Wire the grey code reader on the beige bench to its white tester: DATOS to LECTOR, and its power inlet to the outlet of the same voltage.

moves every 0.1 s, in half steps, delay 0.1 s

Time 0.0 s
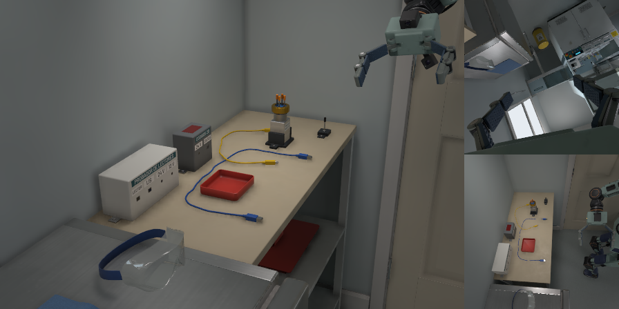C523 R575568489459540418585483450138e668495509

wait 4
Re505500507
hold
hold
Re505500507
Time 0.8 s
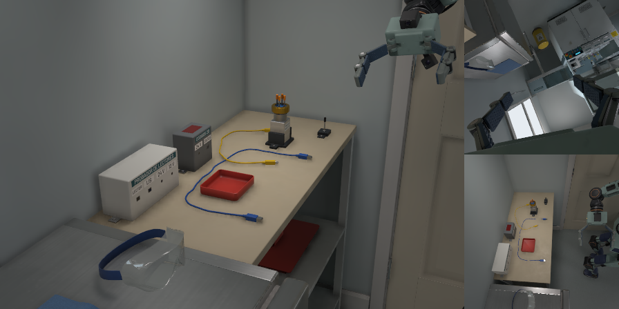C523 R575568489459540418585483450138e669495510

hold
hold
hold
hold
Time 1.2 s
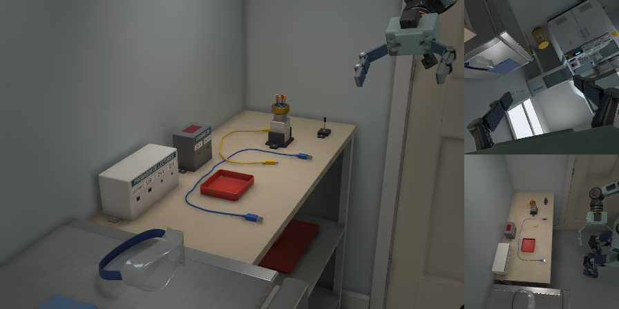C523 R575568489459540418585484450138e669495511

R500502500 B502501500
B508504500
B519509500
B530514499
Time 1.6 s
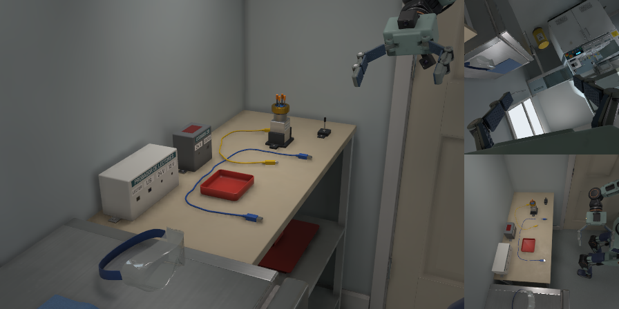C523 R572568490459540418585484450138e665495512

B541519499
B548523499
R498500500 B554526499
B557528499
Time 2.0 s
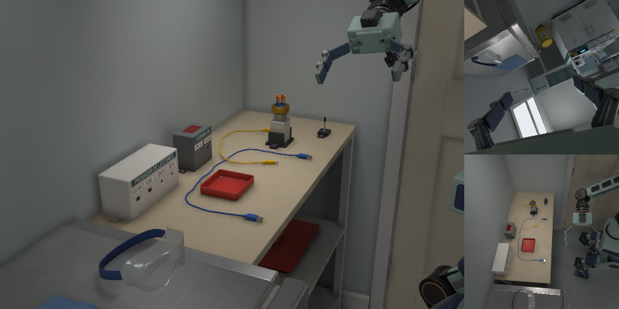C523 R550568498459540418585484449138e645495519

B558528499
B556527499
B553525499
B548523500
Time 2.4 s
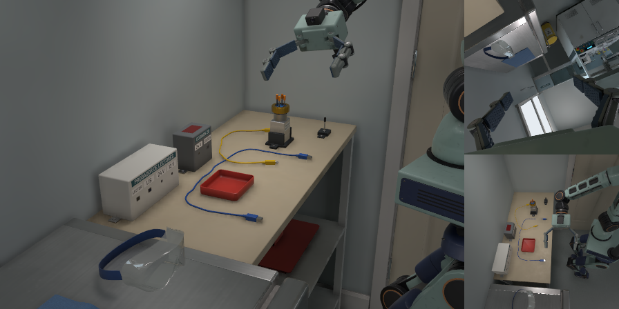C523 R524568507459540418585483449138e619495528

B540519500
B530514499
B518509499
B508504500
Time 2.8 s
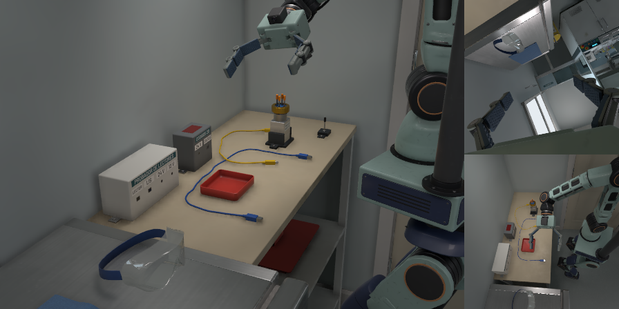C523 R510569512459540418585483449138e604495533

hold
hold
hold
hold
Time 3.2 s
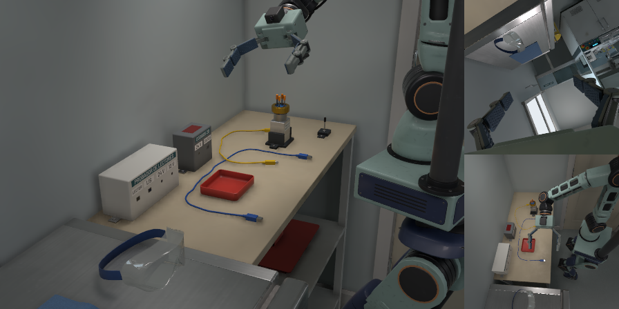C523 R510568512459540418584483449138e604495533

hold
R492508517509504493490
R485518537522508485470
R476530558535512477500
R468538573544518471460
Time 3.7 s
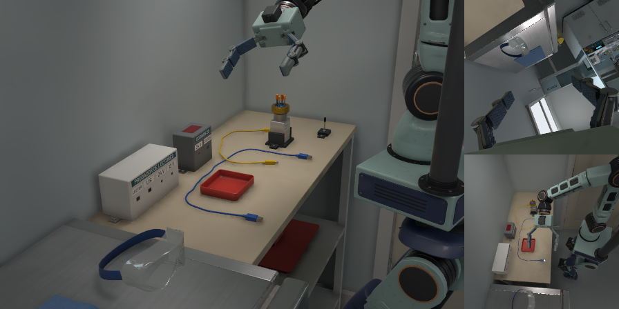C523 R507571517459552425581483444122e604495533

R464544586552524468471
R463546594556528470464
R466550602557534474500
R471552607555538476472
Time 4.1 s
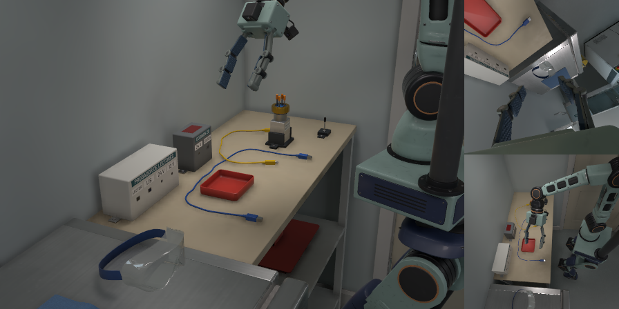C523 R500580537464583458566491425070e601495533

R480552612550542483500
R487554617545544489483
R501556615536544497500
R513558615529544502497
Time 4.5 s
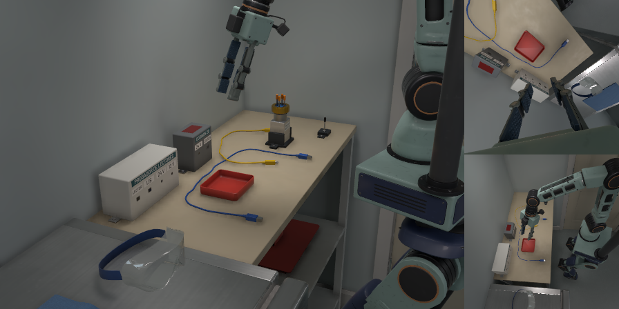C523 R496592561468595500540513409041e595496533

R528558611517542508500
R540556607508540511500
R553558601499538510500
R562562596495538507500
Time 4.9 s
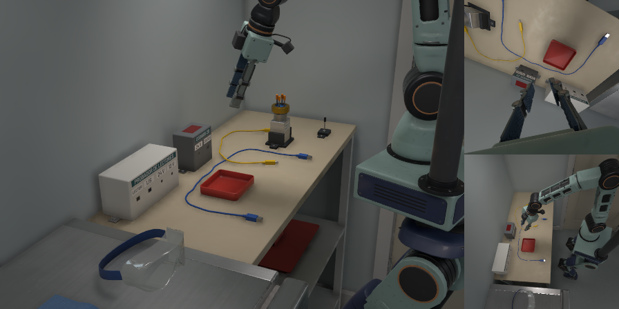C523 R502603585465592519509524403040e593496536

R573560584490536501500
R582562577485534494500
R589560568482530488500
R594562559479530483500
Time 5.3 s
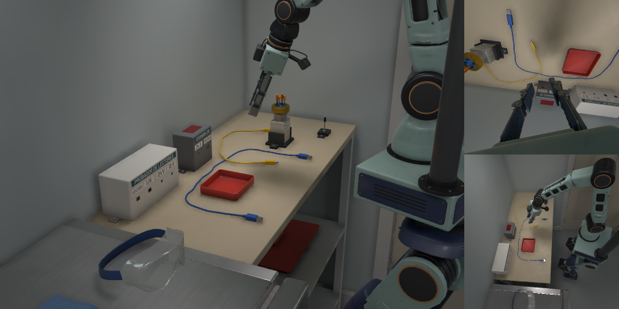C523 R518617603471594519484515402040e587498542

R597560553478528477500
R598562546478526475500
R589564540480524477500
R576564533485522480500
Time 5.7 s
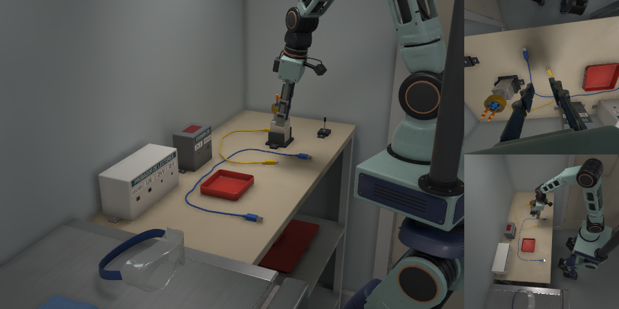C523 R539630613489599507466503406040e577503554

R554556524489516483500
R533546515495510491500
R515532506499504494500
R507520503
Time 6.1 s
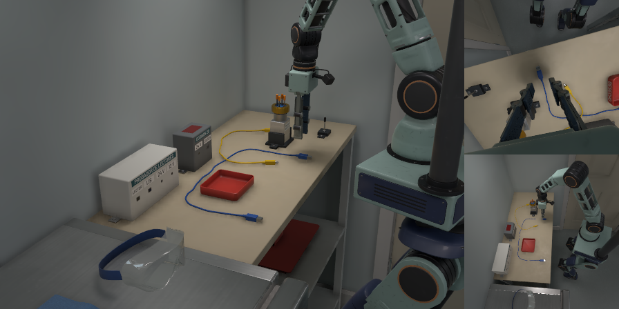C523 R549642618499600500456499410040e570509562

R500510500
R500506500
hold
hold
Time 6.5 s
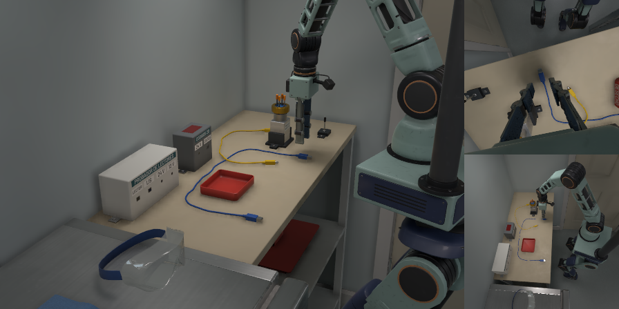C523 R550644618500600500456500410040e569509563

hold
R500518498500500500497
R498538498498498502500
R498552498500498502495
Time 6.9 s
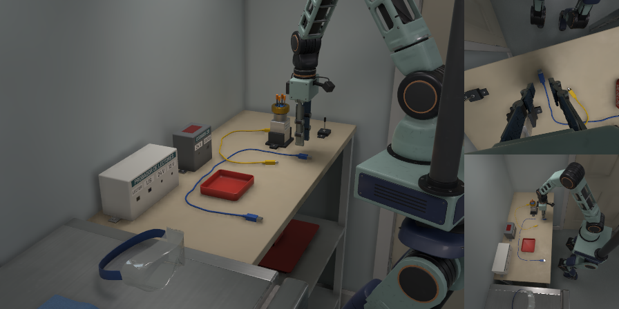C523 R549648618500600500457500410037e568511565

R500552498500498500491
R500544498
R500532500
R500518500
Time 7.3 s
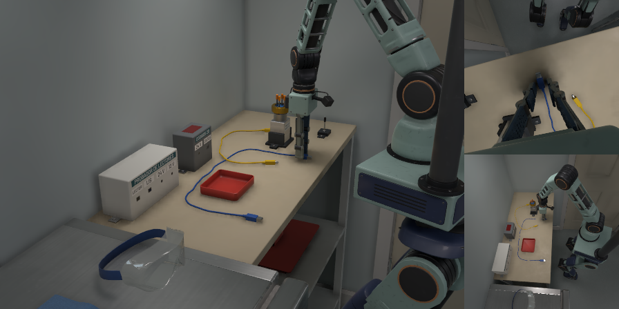C523 R549657618500600500458500409028e564516570

R500508500
R500506500
hold
R500506500500500500490
R500506500500500500490
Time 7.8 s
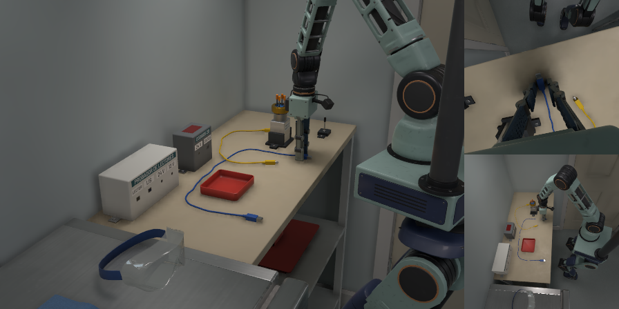C523 R549658618500600500458500409028e564516570

R500506500498500500490
R500506500498502500491
R500506498500502500483
R499504496500500500500
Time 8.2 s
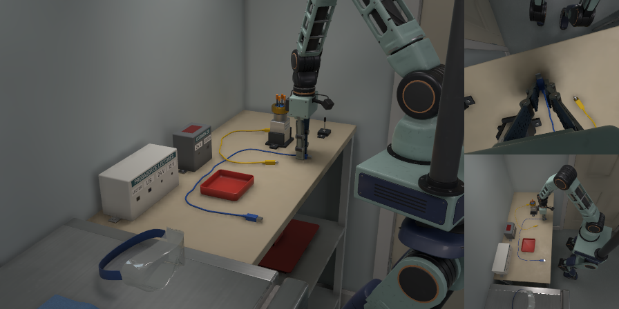C523 R549658618500600500457500410014e564516571

hold
hold
hold
hold
R500482498
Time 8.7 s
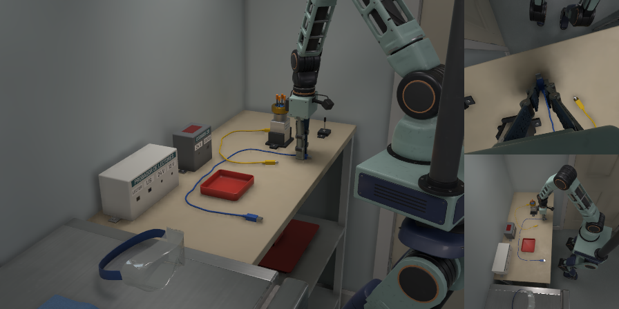C523 R549658618500600500457500409014e564516571

R497458496500496502500
R487442496509478507500
R475444494516458510500
R467454493522446511500
